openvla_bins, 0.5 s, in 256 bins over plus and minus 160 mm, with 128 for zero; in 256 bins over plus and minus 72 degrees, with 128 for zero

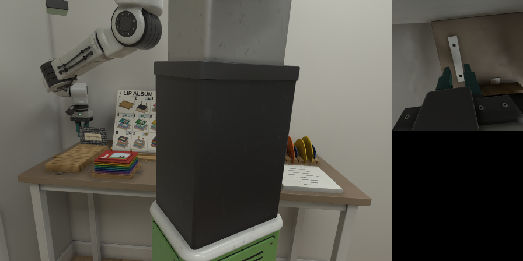R -578 20 1231, -3 97 25, 100 3 3, 26. Base. Camera 372, 4 -97 -25

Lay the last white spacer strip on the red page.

128 139 132 128 128 128 71 128 128 128
